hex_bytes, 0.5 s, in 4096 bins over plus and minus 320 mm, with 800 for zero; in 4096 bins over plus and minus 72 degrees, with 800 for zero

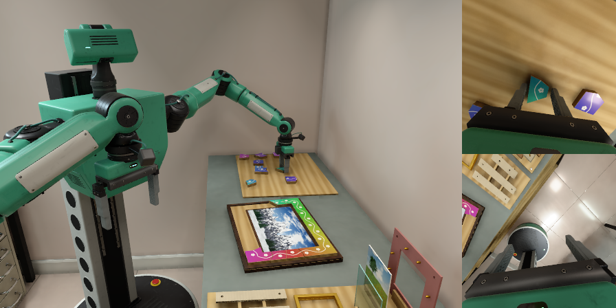R -214 345 605, -1 100 -1, -60 -1 -80, 110. L 245 611 1454, -1 100 0, 23 1 -97, 51. Base. Camera 638, -1 35 94, 100 1 0

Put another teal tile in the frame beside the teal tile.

8008008008008008000007FF7FE8017FD8027F9BE6800800800
